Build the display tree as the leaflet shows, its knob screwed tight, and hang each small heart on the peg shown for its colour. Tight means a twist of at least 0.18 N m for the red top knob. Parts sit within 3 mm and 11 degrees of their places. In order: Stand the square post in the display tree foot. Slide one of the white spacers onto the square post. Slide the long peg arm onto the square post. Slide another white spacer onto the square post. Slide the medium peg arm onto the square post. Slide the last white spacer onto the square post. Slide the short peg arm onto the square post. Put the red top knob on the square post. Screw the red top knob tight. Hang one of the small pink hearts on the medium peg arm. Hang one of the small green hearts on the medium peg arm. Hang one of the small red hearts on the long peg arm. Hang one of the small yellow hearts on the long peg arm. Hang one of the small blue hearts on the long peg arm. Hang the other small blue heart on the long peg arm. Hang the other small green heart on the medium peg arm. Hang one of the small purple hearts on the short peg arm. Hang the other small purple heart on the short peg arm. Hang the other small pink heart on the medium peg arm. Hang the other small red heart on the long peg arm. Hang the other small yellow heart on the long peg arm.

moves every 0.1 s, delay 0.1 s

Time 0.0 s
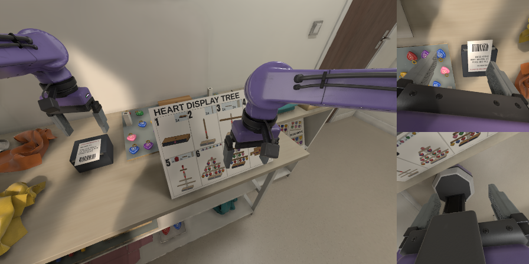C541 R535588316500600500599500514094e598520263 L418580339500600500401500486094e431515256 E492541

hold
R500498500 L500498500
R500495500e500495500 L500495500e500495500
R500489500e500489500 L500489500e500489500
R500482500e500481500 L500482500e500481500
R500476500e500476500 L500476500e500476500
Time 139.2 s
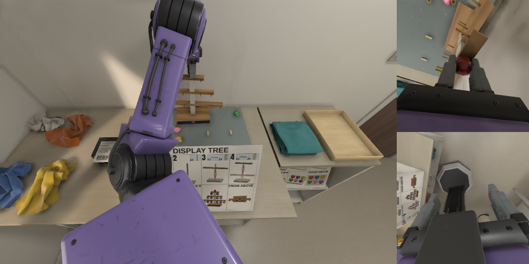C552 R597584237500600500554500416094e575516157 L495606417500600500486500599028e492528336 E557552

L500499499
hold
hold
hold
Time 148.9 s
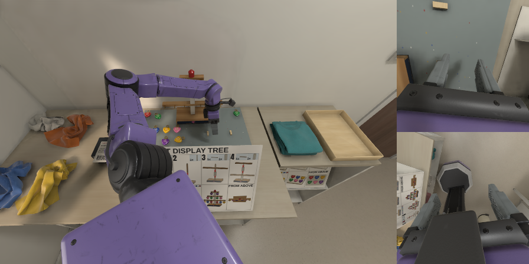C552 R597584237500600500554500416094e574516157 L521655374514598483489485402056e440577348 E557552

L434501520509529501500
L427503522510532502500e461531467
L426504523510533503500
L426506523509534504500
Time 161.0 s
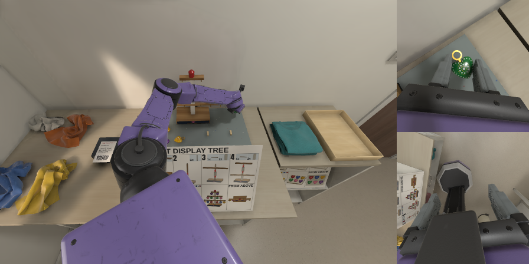C552 R597584237500600500554500416094e575516157 L558660418531572562576521438040e470585355 E557552

L471465466537500496500
L468465466537499497500
L465466466538498498500
L462467466538497498500
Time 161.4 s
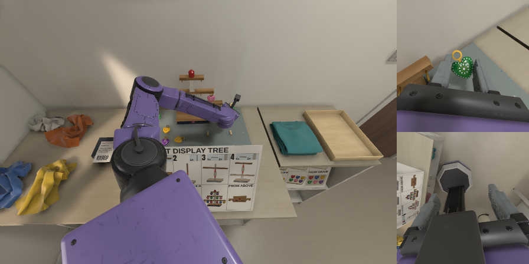C552 R597584237500600500554500416094e575516157 L547648407533540585576542451040e457583354 E557552

L460469466538496499500
L456471468538495499500
L453473471537493500500
L447476476535492499500
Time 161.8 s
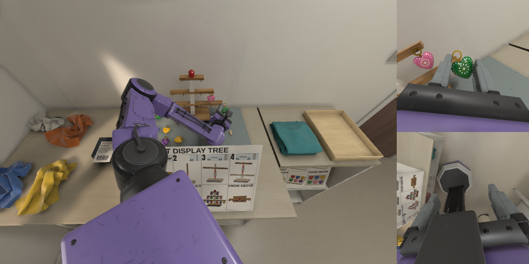C552 R597584237500600500554500416094e575516157 L533638395530500596579557475040e453585353 E557552

L442479483532492499500
L440486500523494500500
L442492519514496500500
L455497534
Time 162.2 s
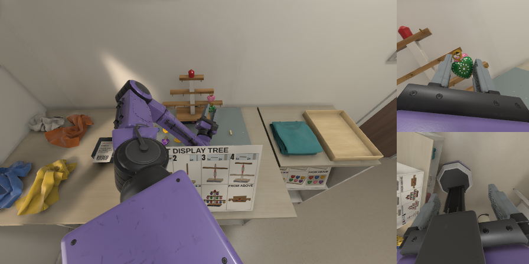C552 R597584237500600500554500416094e575516157 L515632393523473593580560498040e447585350 E557552

L471499540
L486500531
hold
hold
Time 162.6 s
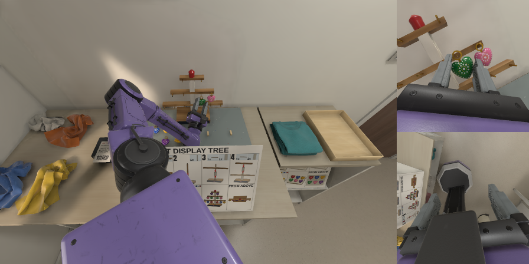C552 R597584236500600500554500416094e575516156 L507632404522471593580560499040e443583349 E557552

hold
hold
hold
L500500505499502499500
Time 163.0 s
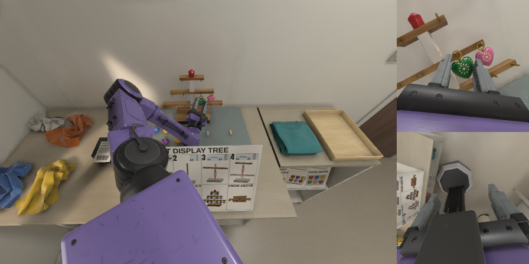C552 R597584237500600500554500416094e575516157 L507632404522471593580560500040e443583349 E557552

L500500510499504498500
L499500514
L499501515
L499503514
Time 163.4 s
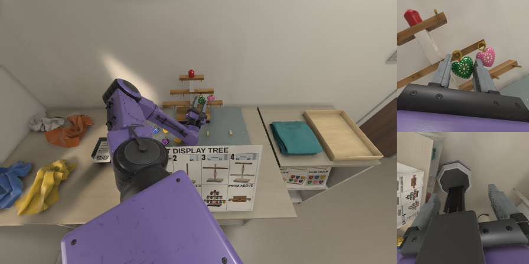C552 R597584237500600500554500416094e575516157 L507632408525471592581558496040e442582348 E557552

L500504513
hold
hold
L500500501
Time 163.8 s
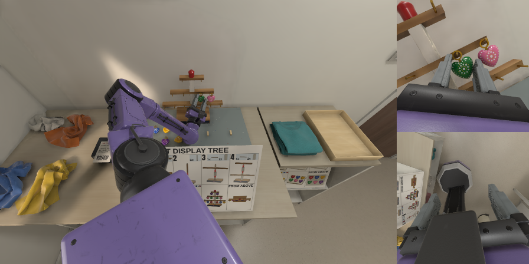C552 R597584237500600500554500416094e575516157 L507633411525471592581558496040e443583349 E557552

hold
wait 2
L500500500500500500514
L500500500500500500506
hold
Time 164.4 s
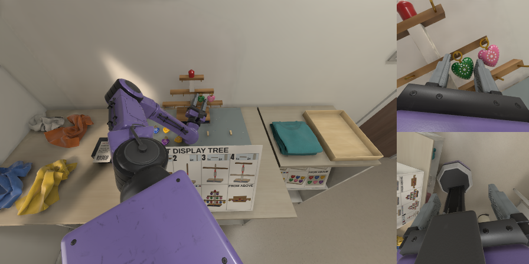C552 R597584237500600500554500416094e575516157 L507633411525471592581558496052e443583349 E557552

hold
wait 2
L501500483
L500500467498500499500
L497501463488500494500
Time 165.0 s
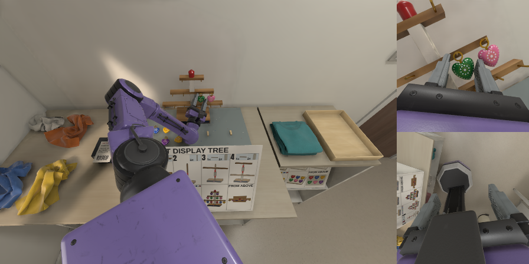C552 R597584236500600500554500416094e575516156 L507634409525471592581558496046e442583348 E557552

L491502472477500489500
L484502483468498485500e458480477
L477503489465497483500e453478469
Re500500500 L472502492464494482500e454475464
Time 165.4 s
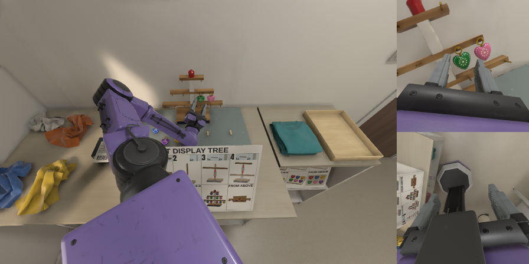C552 R597584237500600500554500416094e575516157 L504634400522493597587546484046e430578342 E557552

L468503494464492482500
L466502496465490482500
L463503497465488483500
L461504499466486483500
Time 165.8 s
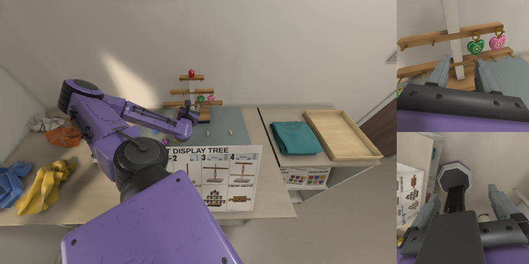C552 R597584237500600500554500416094e575516157 L493635398515530594596519479046e416570328 E557552

L459505500466484484500
L457506502467481485500e484484471
L455507504467479487500e491485480
L453508506467477489500
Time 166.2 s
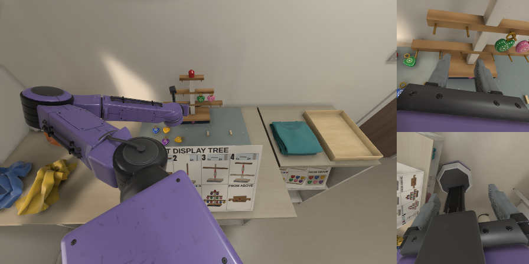C552 R597584237500600500554500416094e575516157 L479637399507561579600495495046e410566317 E557552

L451508508468476490500
L449509510469475491500
L446511512469473493500
L444515516470472495500
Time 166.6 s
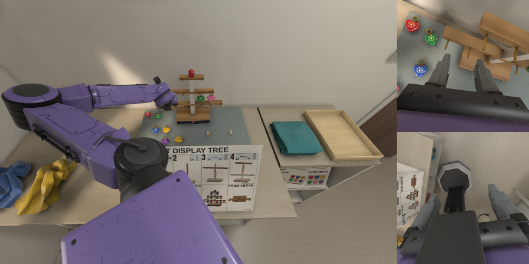C552 R597584237500600500554500416094e575516157 L462639402497585552596488526046e410564317 E557552

L442517520472473497500
L442520525478478499500
L442523529485485500500e518510528
L444528532492492501500e518513526
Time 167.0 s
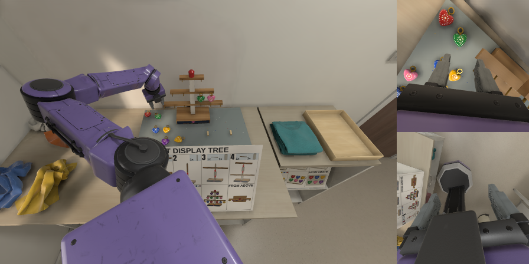C552 R597584237500600500554500416094e575516156 L443645409489597522583497555046e415566326 E557552

L448532532e519515526
L458536528
L470536521
L484526513
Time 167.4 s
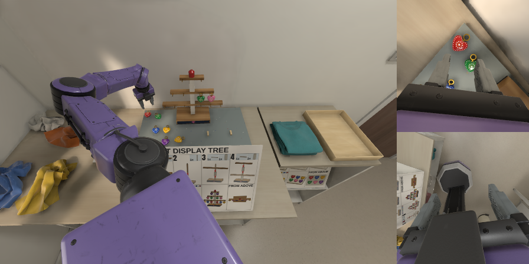C552 R597584237500600500554500416094e575516156 L427656419488598515581500559046e422572334 E557552

hold
hold
L499500500501500500500
hold
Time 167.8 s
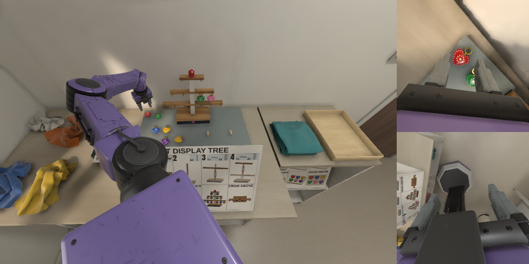C552 R597584237500600500554500416094e575516156 L424661421488598516581500559046e423573336 E557552

hold
hold
L500512500500500500510
L500524500
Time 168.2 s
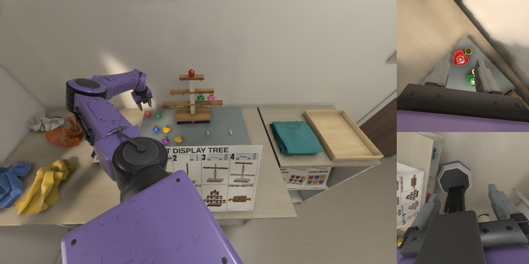C552 R597584237500600500554500416094e575516156 L424661422488598517581500559046e424573336 E557552

L500531500
L500530501
L500525500
L499520500
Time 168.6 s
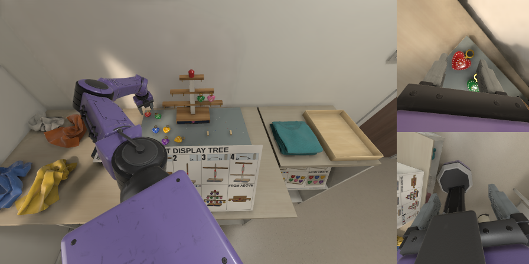C552 R597584236500600500554500416094e575516156 L424671422488598516581500559056e428577340 E557552

L500512499
L500505500
hold
hold
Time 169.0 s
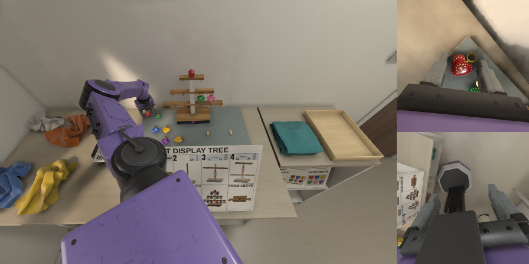C552 R597584237500600500554500416094e575516157 L424675422488598517581500559056e429578341 E557552

L500500500500500500480
hold
hold
hold
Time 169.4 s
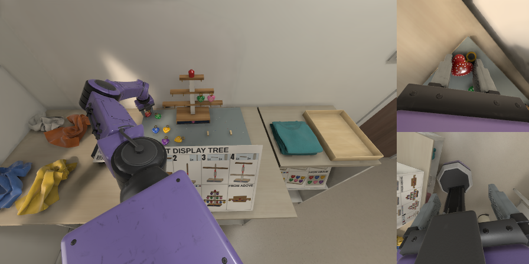C552 R597584237500600500554500416094e575516157 L424675422488598517581500559040e429578341 E557552

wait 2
L501489497504500501500
L504478494509499502500
L513471485518499503500
L523471475525498503500
L535475466530498503500e466471456
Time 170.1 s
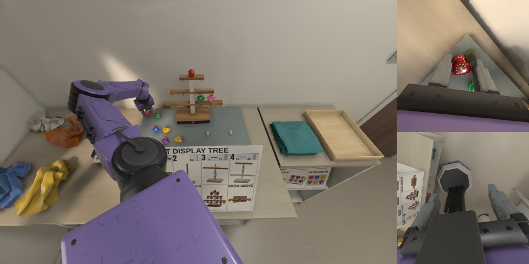C552 R597584236500600500554500416094e575516156 L426669419485595528580495560040e419572331 E557552

L544480462531498502500e475477463
L551485461531499502500e483490473
L556488463532499501500e488505482
L559488467534500501500e497516497
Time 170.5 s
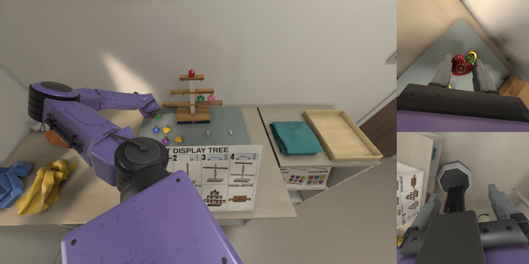C552 R597584237500600500554500416094e575516157 L439662407481579558579478557040e411567320 E557552

L563487472537500500500e509521517
L564487479538500500500e525523539
Re500499500 L565488486538501499500e543524556
L563489495538501500500
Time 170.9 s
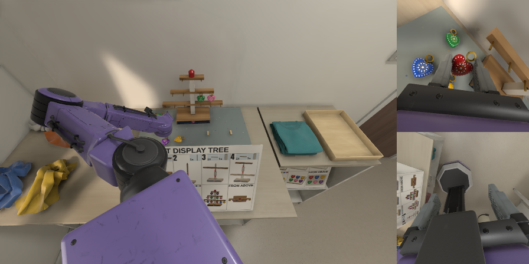C552 R597584237500600500554500416094e575516157 L459658398480549585579458543040e417574329 E557552

L559490504538502500500
L552491513537502500500
L541492521535502499500
L529493522529502499500
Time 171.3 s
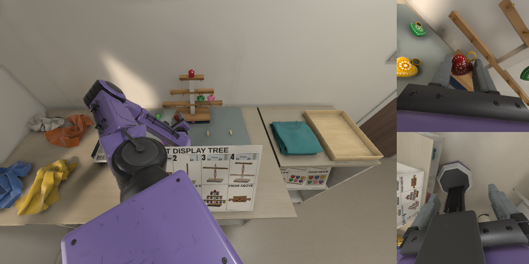C552 R597584237500600500554500416094e575516156 L478655399482509598580443520040e442583348 E557552

L516496515518502499500
hold
L501499501
hold
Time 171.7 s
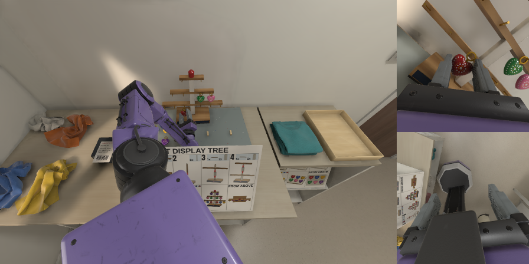C552 R597584236500600500554500416094e574516156 L484653404484489598580440506040e451586352 E557552

hold
hold
hold
L500500505503501502500
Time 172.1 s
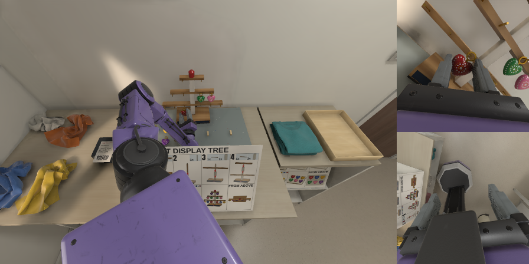C552 R597584237500600500554500416094e575516157 L484653404484489598580440506040e451586352 E557552

L500500509506503504500
L500501514506503505500
L499502515
L500504515501501501500
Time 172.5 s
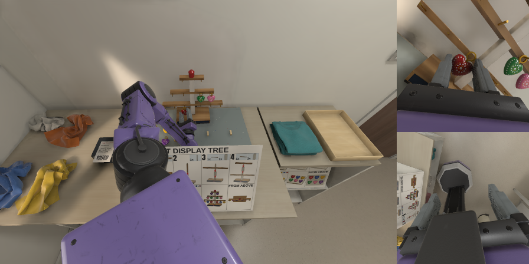C552 R597584237500600500554500416094e575516157 L484653407487483598582443501040e454588352 E557552

L499504512
L499503508
hold
hold
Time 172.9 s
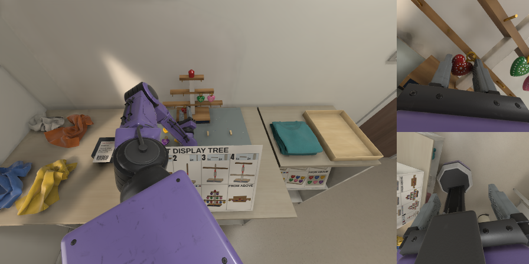C552 R597584237500600500554500416094e575516157 L484654411488482598582443500040e455588353 E557552

hold
hold
L500501501500500500514
L500501501500500500509
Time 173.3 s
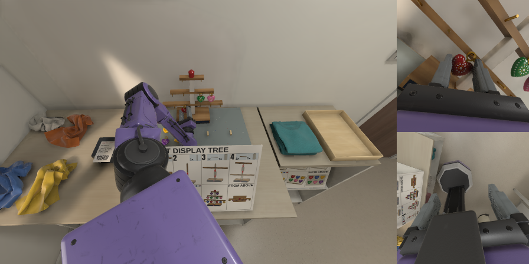C552 R597584237500600500554500416094e575516157 L483654411488482598582443500042e455588353 E557552

hold
hold
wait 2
L501501484
L501502468497500500500
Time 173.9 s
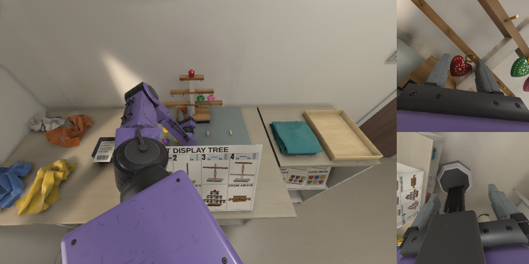C552 R597584237500600500554500416094e575516157 L483654411487482597582443500049e455588353 E557552

L499505463486500501500
L494505471475500501500
L487503482467499500500
L482505487463500499500
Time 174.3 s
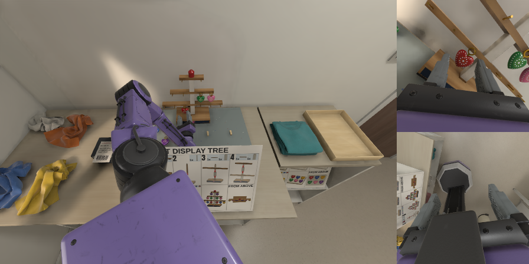C552 R597584237500600500554500416094e574516157 L481656401487504599583446513049e443583349 E557552

L479506490462501499500e428479455
L478507490462502499500
L478506490462503499500
L478504490462503498500
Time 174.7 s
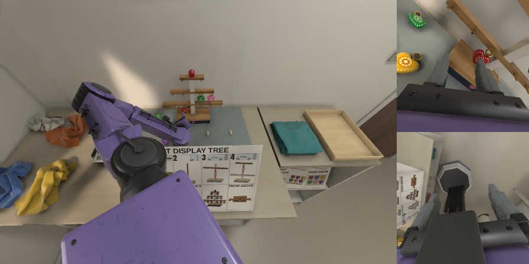C552 R597584236500600500554500416094e575516156 L475658397487545588583456535049e421576334 E557552

L478503490462503498500
L478503490462504498500
L477504490462504497500
L478504491462504497500
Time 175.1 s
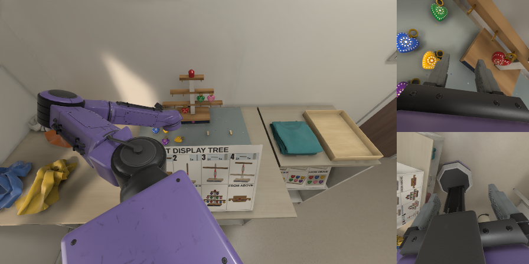C552 R597584237500600500554500416094e575516157 L467659394491579561584473547049e412572322 E557552

L479504491462504497500
L481504490462504497500
L485506489462505496500
L489508489464504495500
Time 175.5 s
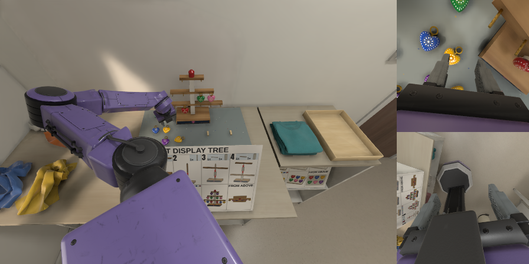C552 R597584237500600500554500416094e575516157 L460661391496597523586492551049e412569322 E557552

L494506493474503496500
L498503496485502498500
hold
hold
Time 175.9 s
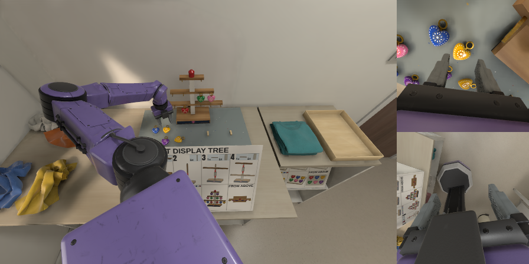C552 R597584236500600500554500416094e575516156 L458662389500600500587500549049e416570327 E557552

hold
hold
L499513500500500500508
L499525500
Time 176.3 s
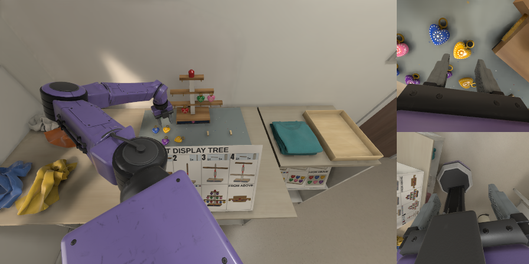C552 R597584237500600500554500416094e575516157 L458663389500600500587500549058e416570327 E557552

L499531499
L500529499
L500524499e507502508
L500519499
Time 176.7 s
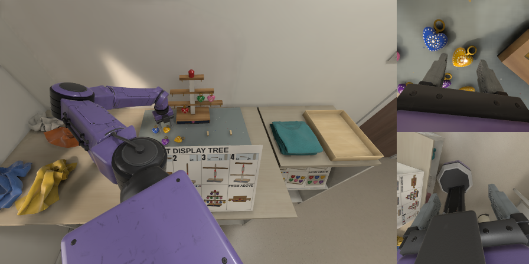C552 R597584237500600500554500416094e575516156 L458673389500600500587500549057e418573330 E557552

L499512500
hold
hold
hold
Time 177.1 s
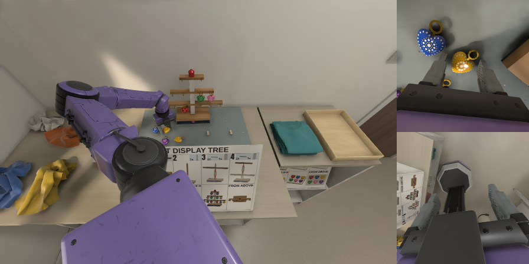C552 R597584237500600500554500416094e575515157 L458675389500600500587500549057e420573332 E557552

hold
L500500500500500500480
hold
hold
hold
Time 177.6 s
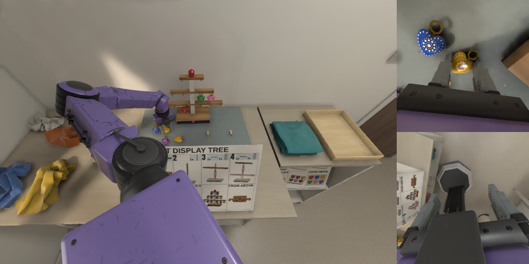C552 R597584237500600500554500416094e575515157 L458675389500600500587500549040e420573332 E557552

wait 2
L503487501505499500500
L508476502511499500500
L522470504520498501500
L539472506528497501500
L556477508534496501500
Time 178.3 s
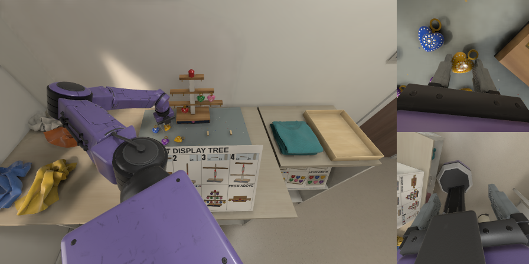C552 R597584237500600500554500416094e575515157 L462669390499599514586494550040e416570327 E557552

L567481509536496500500
L574484510537497499500
L577486511536497498500
L578487511536498498500
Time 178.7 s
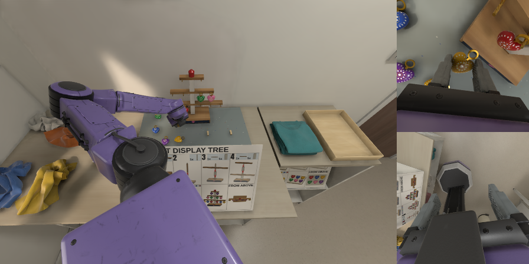C552 R597584237500600500554500416094e574515157 L483662393497586551584475547040e422573334 E557552

L577488512536498498500
L577489513537498498500
L576490514537498498500
L573491516537498497500
